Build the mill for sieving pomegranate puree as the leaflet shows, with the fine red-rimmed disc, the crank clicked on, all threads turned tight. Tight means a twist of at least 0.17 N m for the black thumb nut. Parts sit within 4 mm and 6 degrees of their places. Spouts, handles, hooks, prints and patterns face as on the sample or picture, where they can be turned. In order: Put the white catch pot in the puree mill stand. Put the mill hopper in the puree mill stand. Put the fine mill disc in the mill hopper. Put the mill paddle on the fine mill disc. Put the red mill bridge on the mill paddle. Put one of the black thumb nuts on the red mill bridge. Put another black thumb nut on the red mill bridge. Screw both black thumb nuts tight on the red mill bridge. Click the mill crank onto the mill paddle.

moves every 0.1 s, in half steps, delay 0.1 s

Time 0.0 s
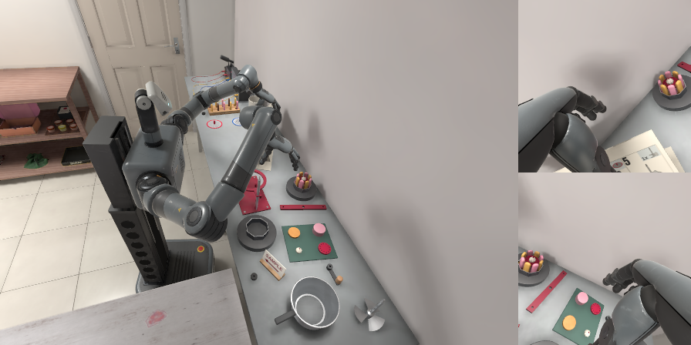C543 R532654427500600500600500507096t517487622i529606624m506607625r482607621e477643350 L524671541499600500400499493096t517513622i529394623m506393625r482393621e436676574

hold
B497500504
B488500515
B477499530
R490494504 L488496504 B466499546
B457498557
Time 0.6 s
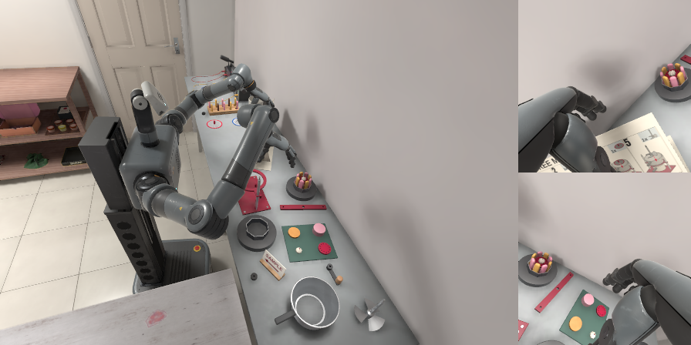C543 R528654433499600500599501513096t517487622i529606623m506607625r482607621e476644353 L513671547499600500401499487096t517513622i529394623m506393625r482393621e426676575

R489496504 L489496504 B450497565
B445496570
R499500497 B443496571
B444496570
B447497566
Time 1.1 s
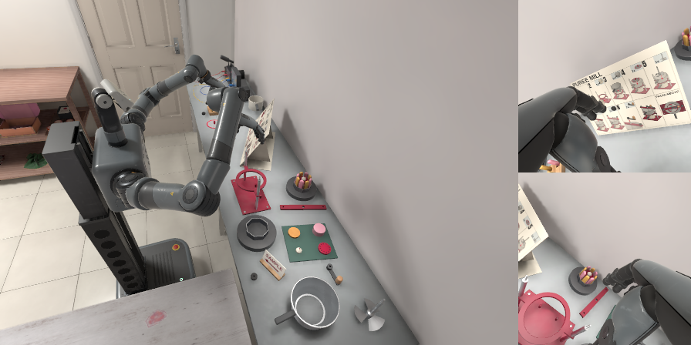C543 R497654462500600500592500538096t517487622i529606623m506607625r482607621e470643370 L454671567499600500407499462096t517513622i529394623m506393625r482393621e367676572

L501500499 B452497559
B459498550
R506502497 B470498538
B481499523
R510504500 L511502501 B492499509
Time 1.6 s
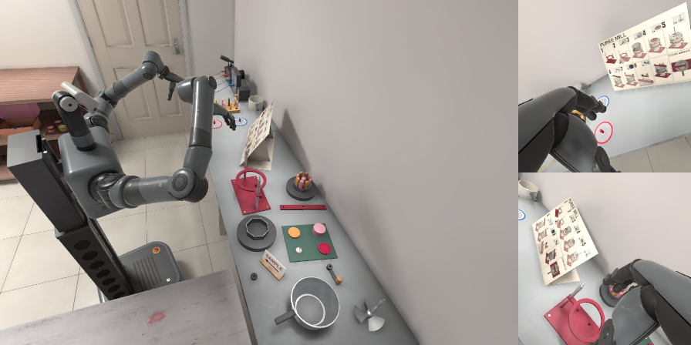C543 R469653476501600500583500555096t517487622i529606623m506607625r482607621e461643382 L406670571500600500417500445096t517513622i529394623m506393625r482393621e317676557

L513504500 B503499502
B514499503
B525500508
R504502505 B534500513
B543500517
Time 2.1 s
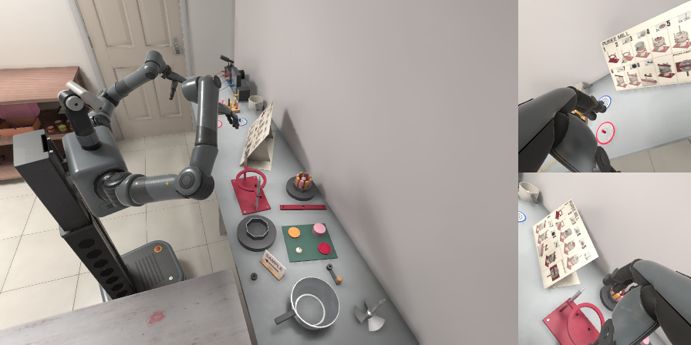C543 R475653480500600500583500556096t517487622i529606623m506607625r482607621e465643385 L411670575500600500417500444096t517513622i529394623m506393625r482393621e318676559

B551501518
B557501519
B562501518
B565501517
L501500502 B567501519
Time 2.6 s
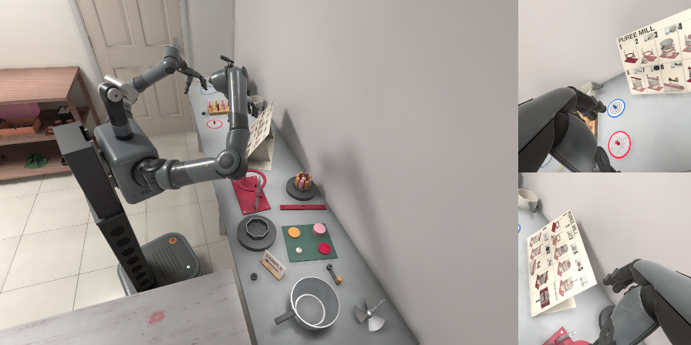C543 R497653506500600500579500561096t517487622i529606623m506607625r482607621e490643409 L427670596500600500421499439096t517513622i529394623m506393625r482393621e334676574

R500500500 B567502519
B564502518
B561501516
B557501513
B550501513
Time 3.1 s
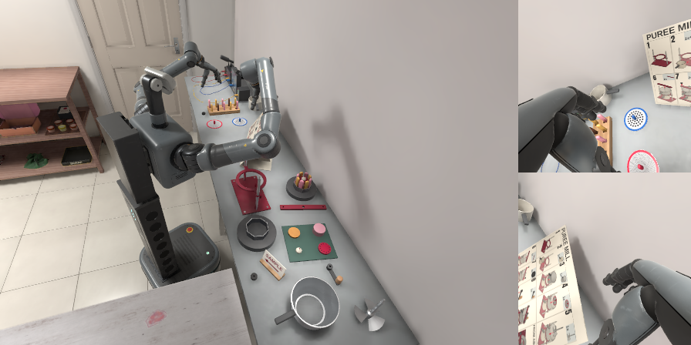C543 R520654537500600500575500566096t517487622i529606623m506607625r482607621e520644440 L445671623499600499425499434096t517513622i529394623m506393625r482393621e353676593

B541501512
B533501508
B523501505
B512501501
hold
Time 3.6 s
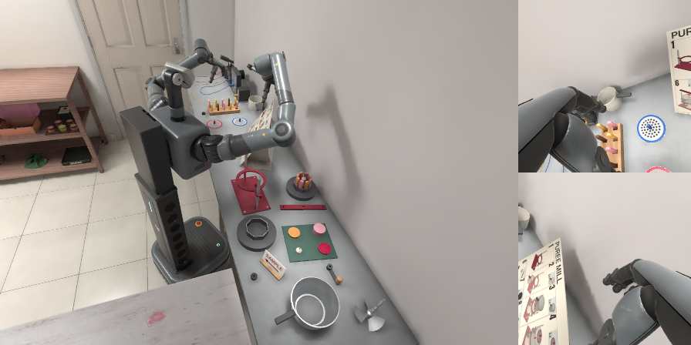C543 R532654554500600499572501569096t517487622i529606623m506607625r482607621e537643459 L453671637499600499427499431096t517513622i529394623m506393625r482393621e364676606

hold
hold
hold
hold
hold
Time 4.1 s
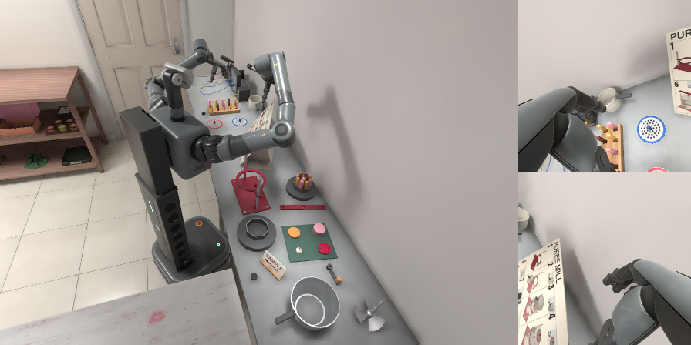C543 R531653553500600500573500569096t517487622i529606623m506607625r482607621e538643459 L453670636500600500427499432096t517513622i529394623m506393625r482393621e364676606

hold
hold
hold
hold
L512512514502498499500t500496501i500504501m500505500r500505500 B500500500
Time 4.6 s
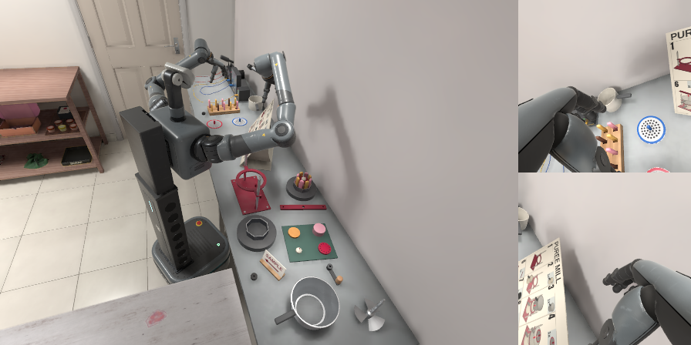C543 R531653553500600500573500569096t517487622i529606623m506607625r482607621e538643459 L453670636500600500427499432096t517513622i529394623m506393625r482393621e364676606

L526524527505496497500t500490502i499510501m500511500r501511500
L543536540508492493500t500490501i499511501m500512500r501512500
L556546552510490492500t500488500i499512500m500512500r501512500
L561552558511490492500t500489500i499512500m500512500r501512500
L562554559513490491500t500488500i499511500m500512500r501512500
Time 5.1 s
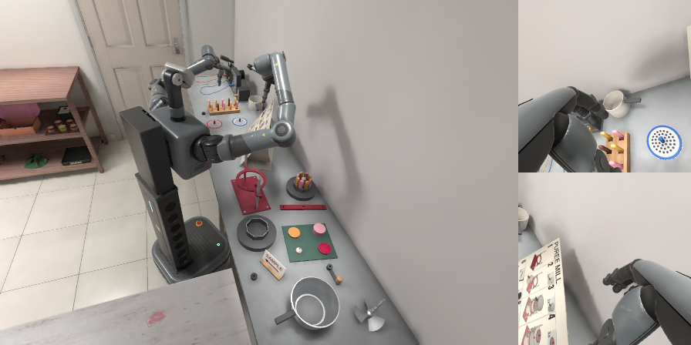C543 R531653553500600500573500569096t517487622i529606623m506607625r482607621e538643459 L464679647503600506432506427074t517499623i528409625m506408625r483408621e369679608

L561554560513488491500t500486500i499511500m500512500r501512500
L560554559513488491500t500488500i499512500m500512500r501512500
L561554558513488491500t500489500i499512500m500512500r501512500
L562552559513490491500t500491500i499511500m500511500r501511500
L562554559511490492500t500491500i499506500m500505500r500505500
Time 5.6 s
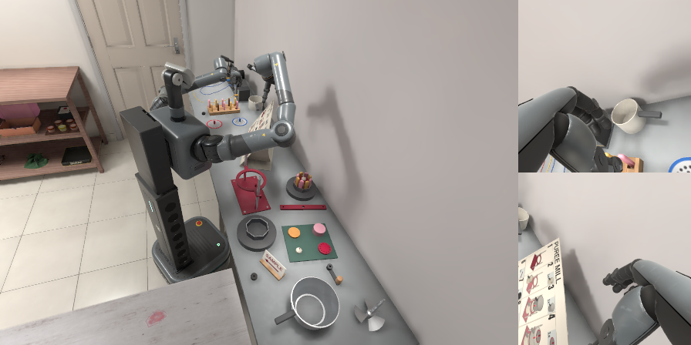C543 R531654553500600500573500569096t517487622i529606623m506607625r482607621e538643459 L480694664510598517441519421037t517481624i526428625m506427625r485428621e381687610

L562554559511488492500t500501500i500502500m500501500r500503500
L562552559513488491500t500491498i499507498m500504499
L562554559513488491500t500499500i500501500m500502500
L562554559513490491500t500494499i500504499m500502499r500501500
L562552559513490491500t501484496i499508498m500505499e571512488
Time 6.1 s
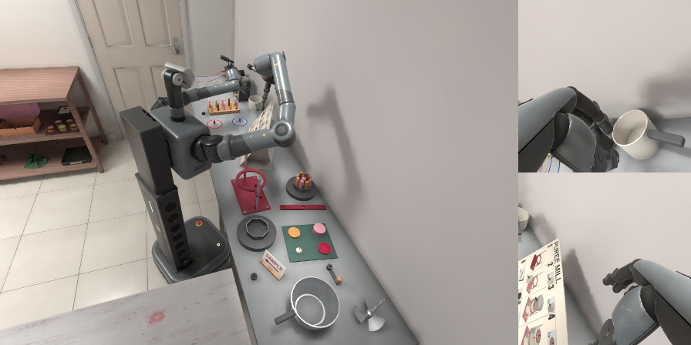C543 R531654553500600500573500569096t517487622i529606623m506607625r482607621e538643459 L497709680514595528452531418023t517473623i525435624m506433624r486432621e398695610

L560552559513488491500t500500501i500498500m500500501e575506484
L554550553513490491500m500499501
L534544534509494495500t499509502
L514534513
L502518504
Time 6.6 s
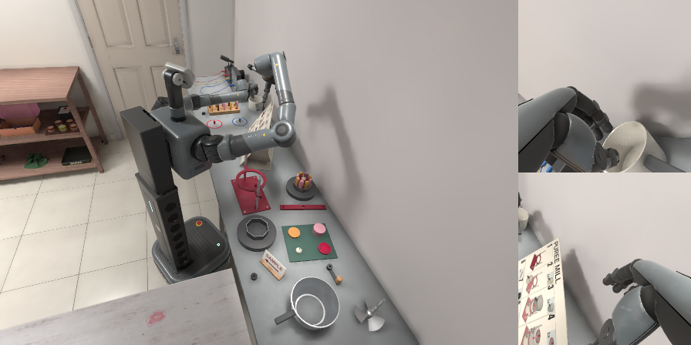C543 R532654553500600500573500569096t517487622i529606623m506607625r482607621e538643459 L510723693516591537460541418023t517473624i525433624m506433625r486433621e417696605

L498506501
hold
hold
L500506500501500497500
L498512501
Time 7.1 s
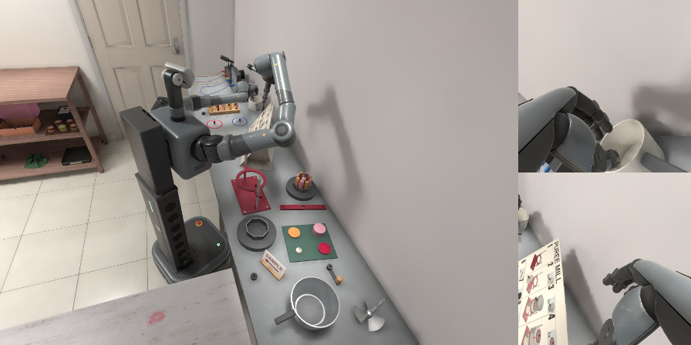C543 R532654553500600500573500569096t517487622i529606623m506607625r482607621e538643459 L510724693517591538460541418024t517474624i525433624m506433625r486433621e418697604

L496520502499500498500
L499524503
L499528503
L500530500
L500532500
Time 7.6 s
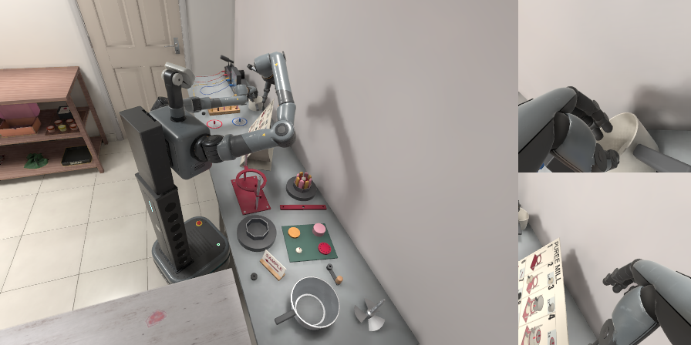C543 R532654553500600500573500569096t517487622i529606623m506607625r482607621e538643459 L510731694518591538461542418024t517474624i525433624m506433625r486433621e418700604

L500532500
L500532500
L501530497
L500524500
L500516500
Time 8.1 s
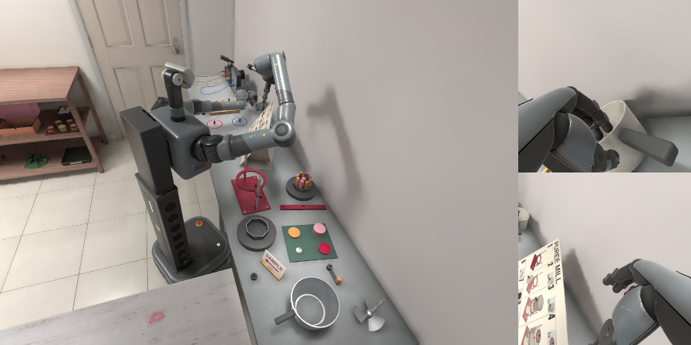C543 R532654553500600500573500569096t517487622i529606623m506607625r482607621e538643459 L510739694518591538461542418024t517474624i525433624m506433625r486433621e420703602

hold
L499502498
Lt500497500i500501500m500503500r500503500
Lt500495500i500503500m500505500r500505500
Lt500495500m500505500r500505500
Lt500495500i500504500m500506500r500500499
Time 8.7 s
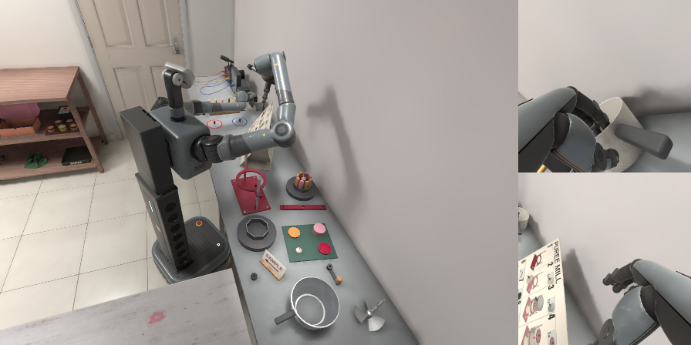C543 R532654553500600500573500569096t517487622i529606623m506607625r482607621e538643459 L510741693518591538461542418020t517471624i525434624m506436625r486435621e420703601

Lt500496500i500504500m500506500r500498500
Lt500496500i500504500m500506499r500498500
Lt500496500i500504500m500506499
Lt500496500i500504500m500503500
Lt500496500i500504500m500499500
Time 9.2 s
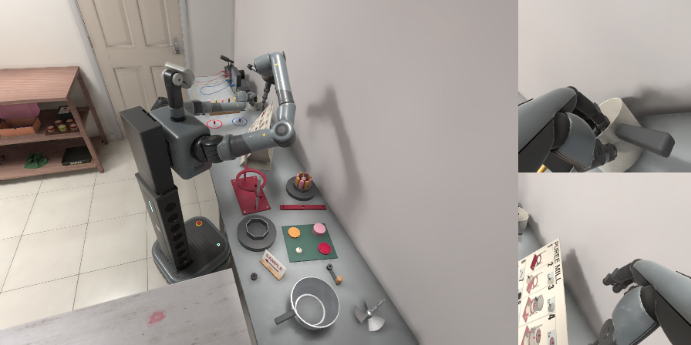C543 R532654553500600500573500569096t517487622i529606623m506607625r482607621e538643459 L510741694518591538461542418006t517465624i525440624m506444625r486435621e420703601

Lt500501500i500504500
Lt501493498i500503499m500503499r500501500
Lt503478491i499511495m500508497r500503499
L500500500t505466483i499518492m500512495r500505498
Li499518492r500505499
Lm500511494
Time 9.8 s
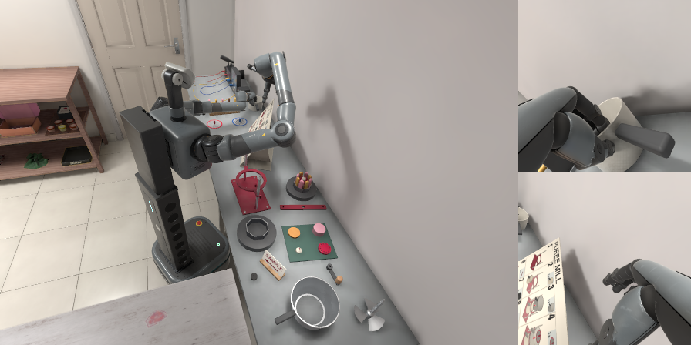C543 R532654553500600500573500569096t517487622i529606623m506607625r482607621e538643459 L510741694518591538461541418000t517460623i524443624m506445624r486437620e420703601

L500492500t505469483i498519491m500512494
L500484500t505468483r500504499
L500468500t505468482i498520490
L499456498t505467482r500505499
L499446498t506466480i498521489m500513493
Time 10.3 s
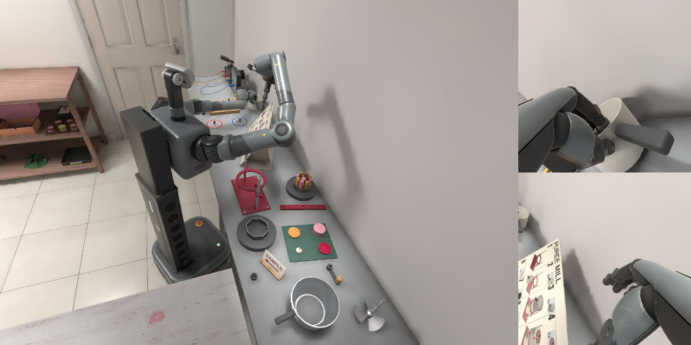C543 R532654553500600500573500569096t517487622i529606623m506607625r482607621e538643459 L510737694518591537461541418000t517459622i524443624m506446624r486438621e420702602

L497446499t506466481i498521490e487478514
L499458498
L500472500
L502484499r500505498
hold
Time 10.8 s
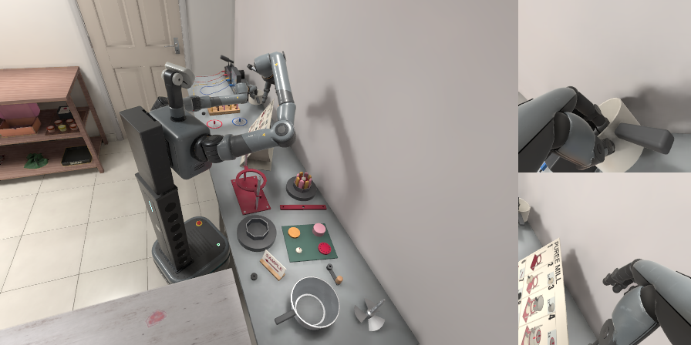C543 R531654553500600500573500569096t517487622i529606623m506607625r482607621e538643459 L510727694518591537461541418000t517459622i524443624m506446624r486439621e418698604

hold
hold
L491486491
L480470481
L467450468
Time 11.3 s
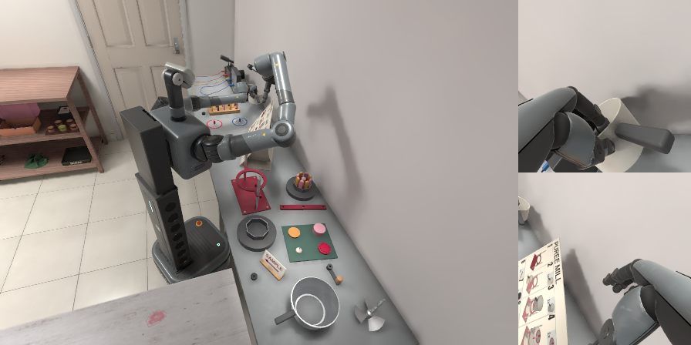C543 R532654553500600500573500569096t517487622i529606623m506607625r482607621e538643459 L509725693518591537461541418000t517459622i524443624m506446624r486439621e416698605

L456438458
L449436453
L447438449
L445446446
L441450443e428488505
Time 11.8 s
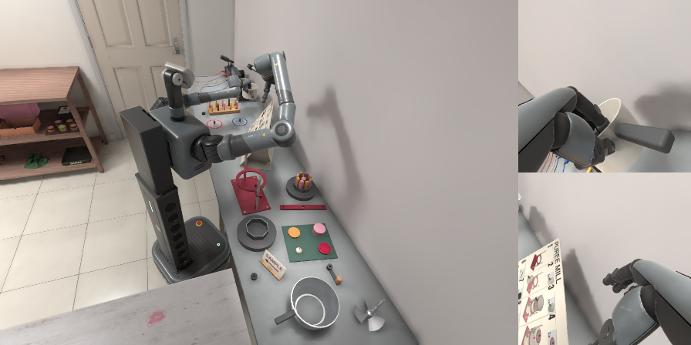C543 R531654553500600500573500569096t517487622i529606623m506607625r482607621e538643459 L496709681518591538461542418000t517459622i524443624m506446624r486439620e399698608

L440454441
L441454443
L455464456
L470476471
L485488485
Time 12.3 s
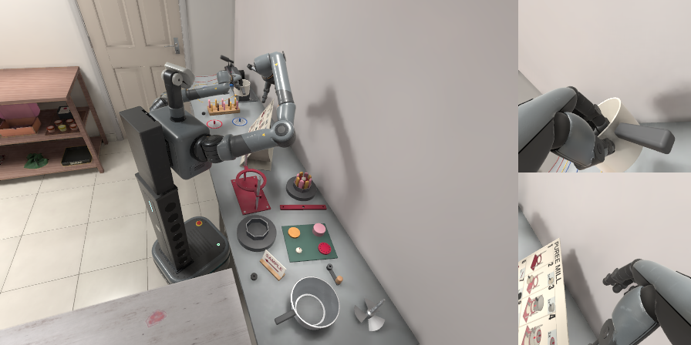C543 R531653553500600500573500569096t517487622i529606623m506607625r482607621e538644459 L482698667518591538461542418000t517459622i524443624m506446624r486439620e382696608

hold
hold
hold
R499498498 L499496498
R499492498e500492500 L499490498e498488501
R499478498e500478500 L499476498e498476501
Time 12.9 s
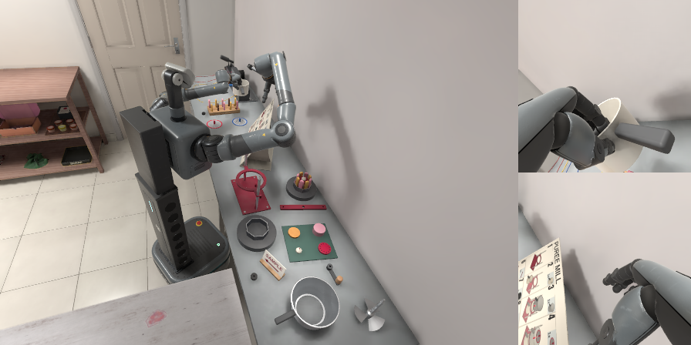C543 R532654553500600500573500569096t517487622i529606623m506607625r482607621e538643459 L481697666518591538461542418000t517459622i524443624m506446624r486439620e380695608

R499464498e500466500 L499462498e500464500
R499452498e499458503 L499450498e501458502
R499450498e499456503 L499448498e503456501
R499454498e498456501 L499450498e500456500
R499458498e500458500 L499456498e500458500
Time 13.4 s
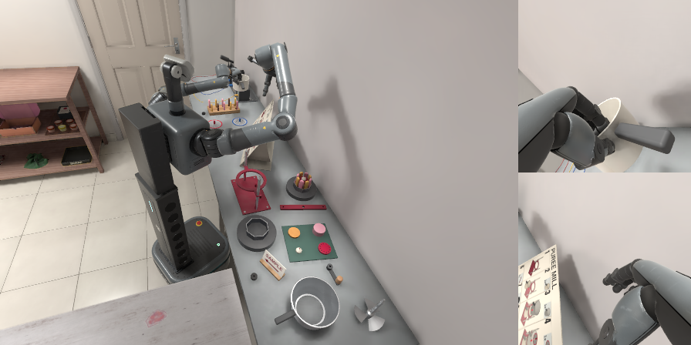C543 R531643553500600500573500569096t517487622i529606623m506607625r482607621e537634460 L481687666518591538461542418000t517459622i524443624m506446624r486439620e380686608

R499458498e500460500 L499456498t505467482m500513493e500460500
R499460498e500460500 L502458499e500460500
R500460500e500460500 L502458499e500460500
R502462499e500460500 L499460498e500460500
R499462498e502462499 L499460498e497462499
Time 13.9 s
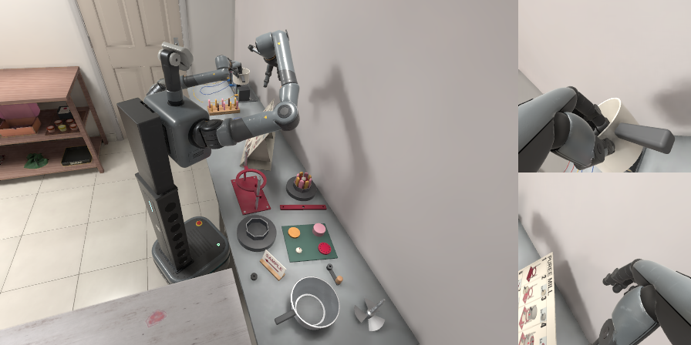C543 R532632553500600500573500569096t517487622i529606623m506607625r482607621e537623460 L482675666518591538461542418000t517460623i524443624m506446624r486439620e381674608

R499466498e501462497 L499464498e497462499
R499478498e502470495 L499476498e496470497
hold
hold
hold
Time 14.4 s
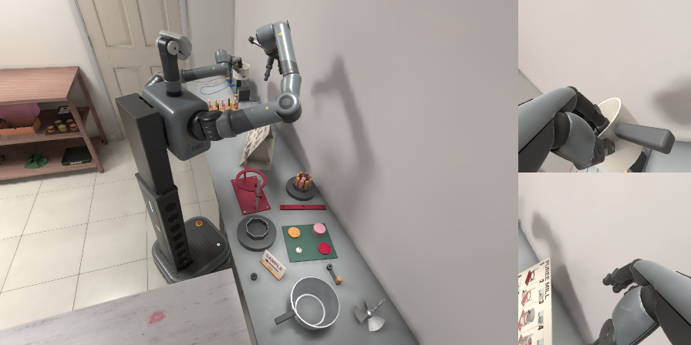C543 R531625553500600500573500569096t517487622i529606623m506607625r482607621e538615459 L481668666518591538461542418000t517460623i524443624m506446624r486439620e380666608

hold
hold
B499500499
B496500493
L499496498 B491500484
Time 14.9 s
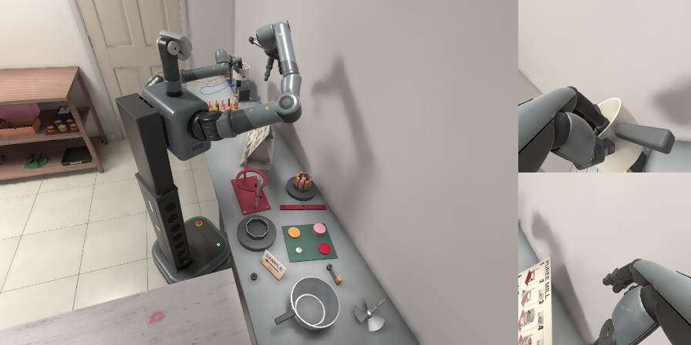C543 R532625553500600500573500569096t517487622i529606623m506607625r482607621e538615459 L481668666518591538461542418000t517460623i524443624m506446624r486439620e380666608

B485500473
R499496491 L500492493 B478501463
B473501453
L499494491 B468502446
R495498493 L498494494 B464502440
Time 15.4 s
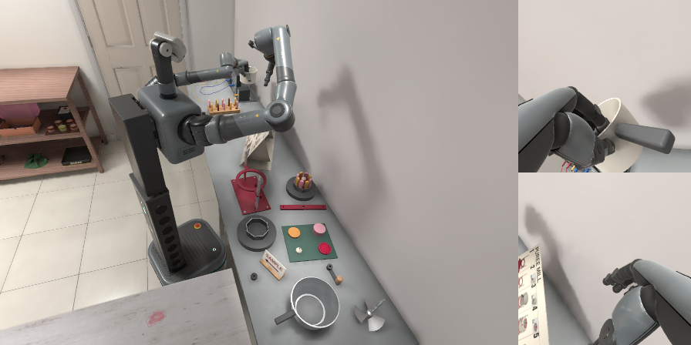C543 R532625534500600499580500560096t517487622i529606623m506607625r482607621e527615439 L495669652522591535452541423000t517460623i524443624m506446624r486439620e387666605

B461502435
R496498498 L497496497 B458503430
B455503425
B454503422
B453504422
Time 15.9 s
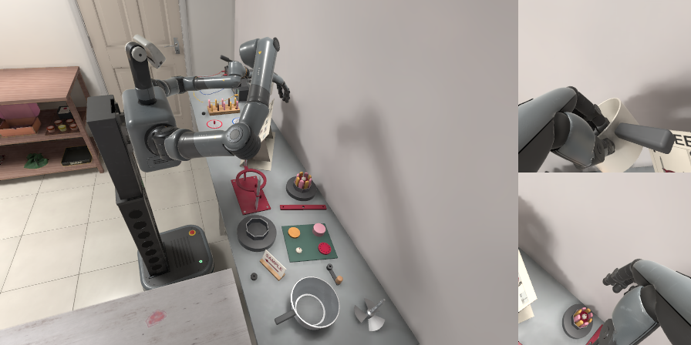C543 R522625489500600500593500538096t517487622i529606623m506607625r482607621e493615399 L517669613530591528433541438000t517460623i524443624m506446624r486439620e402666595

B453504421
R497498501 B453504423
Lt505468483m500514492 B455503428
B458503431
B461503435
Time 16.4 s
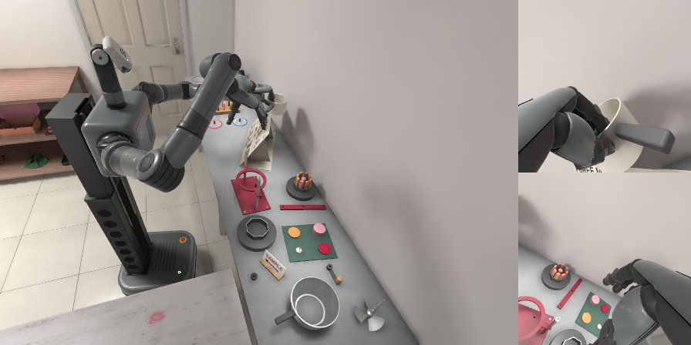C543 R497625442500600500600500508096t517487622i529606623m506607625r482607621e443615365 L529668562537591519418542461000t517460623i524443624m506446624r486439620e414666580

B464503440
L501500502 B468502449
R501500502 B473502457
B479501465
R503500507 L501500504 B484501474
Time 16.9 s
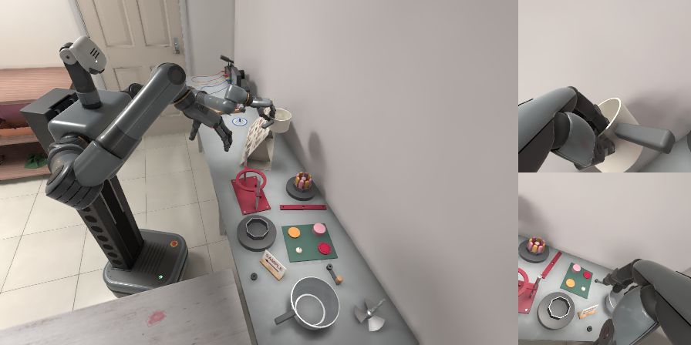C543 R471625414500600500599500486096t517487622i529606623m506607625r482607621e401615351 L528668524541591510411542480000t517460623i524443624m506446624r486439620e420666567

B490501484
L501500504 B496501492
hold
hold
hold
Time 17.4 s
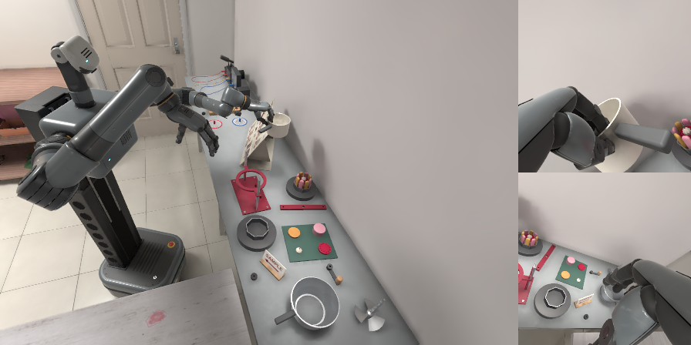C543 R464625409500600500598500481096t517487622i529606623m506607625r482607621e391615349 L526668516541591508411542484000t517460623i524443624m506446624r486440620e420666564

hold
R496498500
hold
L500498500
hold
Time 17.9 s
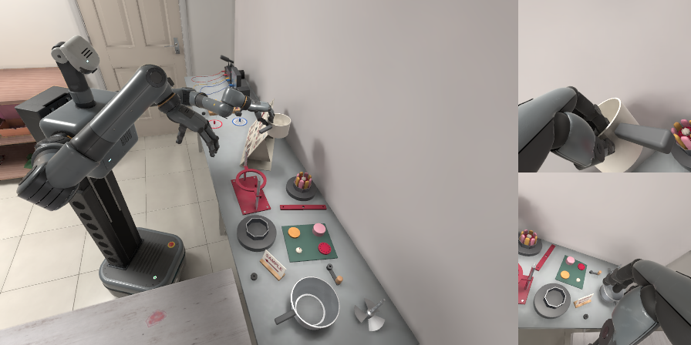C543 R464625409500600500598500481096t517487622i529606623m506607625r482607621e391615349 L526668516541591508410542484000t517460623i524443624m506446624r486440620e420666564

hold
L486498468 B500500500
L471498436500502498500
L462504417
L456510414500502500500
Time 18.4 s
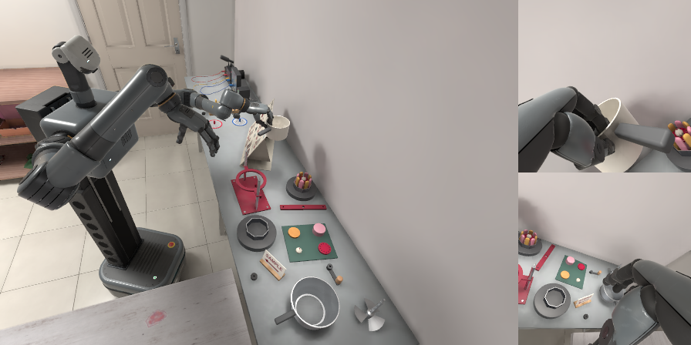C543 R464625409500600500598500481096t517487622i529606623m506607625r482607621e391615349 L524668509541591507410542485000t517460623i524443624m506447624r486440620e422668562

L449514417500504500500e515516474
L445514421e515512474
L441514422500504500500e515514472
L439514424
L436514426500502500500
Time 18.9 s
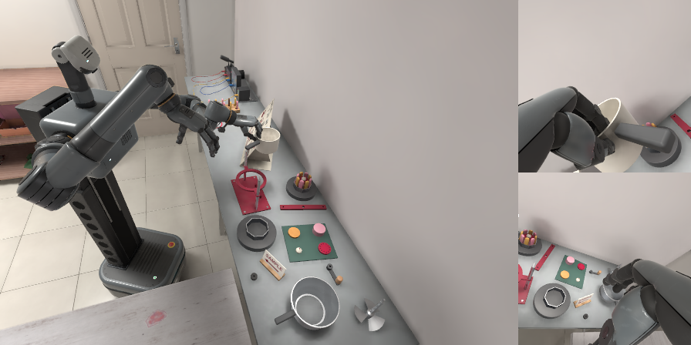C543 R464625409500600500598500481096t517487622i529606623m506607625r482607621e391615349 L510672486541591506410542487000t517460623i524443624m506447624r486440620e426672554

L434514430500504500500
L431518435
L430524441502502500500e510516469
L434538448500504498500
L437550454
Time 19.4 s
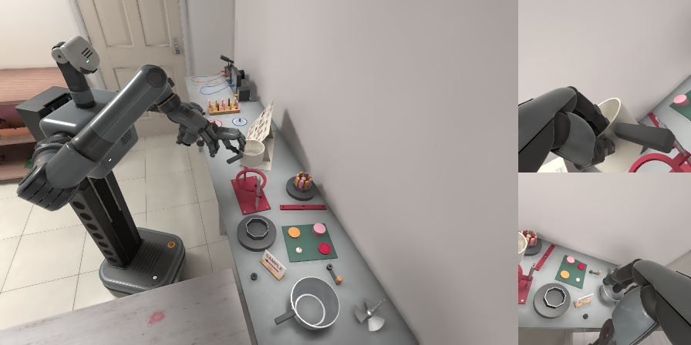C543 R464625409500600500598500481096t517487622i529606623m506607625r482607621e391615349 L492678468542591506410542490000t517460623i524443624m506447624r486440620e430678544

L438562460500502500500
L442568463502504500500
L444570465e486530484
L445572467500502500500e486528486
L453576470e483528490
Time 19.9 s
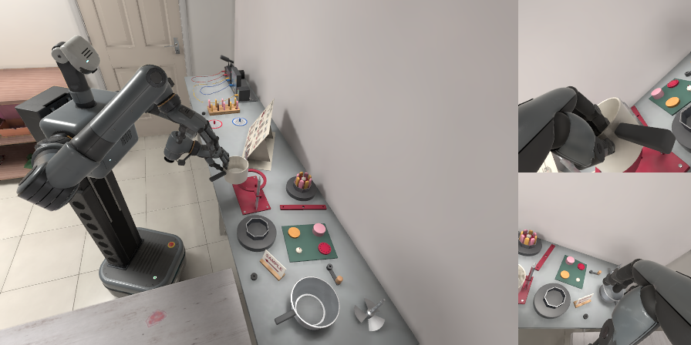C543 R464625409500600500598500481096t517487622i529606623m506607625r482607621e391615349 L476695457543590505410543493000t517460623i524443624m506447624r486440620e426687539

L460582477500504500500
L470586482
L477590487500504500500
L481590490e480520502
L483588494500502500500e484516502
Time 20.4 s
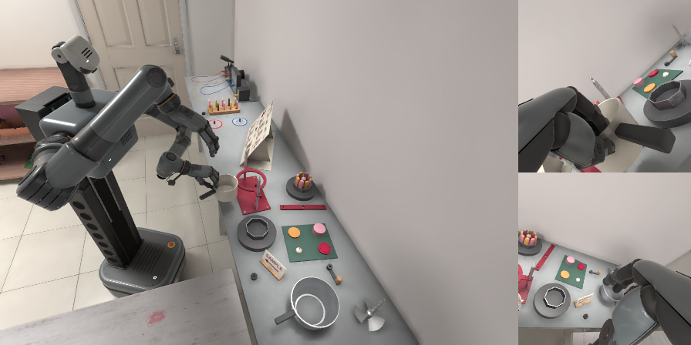C543 R464625409500600500598500481096t517487622i529606623m506607625r482607621e391615349 L466718450543590504410543495000t517460623i524443624m506447624r486440620e420695537

L488570497500502500500e486512500
L494546499t505469484i498522489m500514491r500504498e490508501
L498522500
hold
hold
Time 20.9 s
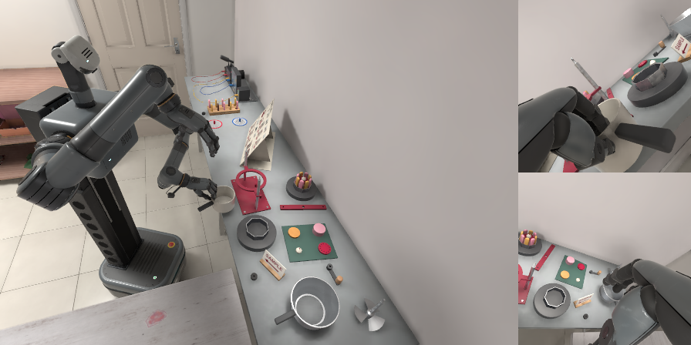C543 R464625409500600500598500481096t517487622i529606623m506607625r482607621e391615349 L463734449543590503410543496000t517460623i524443624m506447624r486440620e417698537

hold
hold
L503498504500502502500
L511498509498504504500
L520500515498506504500
